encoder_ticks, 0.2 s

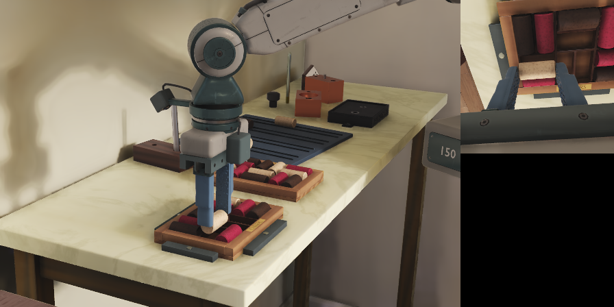R joints -20 64 -48 69 46 67 33, 703 -38 870, 0 0 -100, -88 -47 0, 43. Torso joints 512. Base. Camera 1238 738 1248, -56 -77 -30, -81 58 2
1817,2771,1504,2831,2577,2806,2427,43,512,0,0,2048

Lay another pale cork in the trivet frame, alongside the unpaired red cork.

1817,2778,1503,2828,2583,2805,2426,37,512,0,0,2048
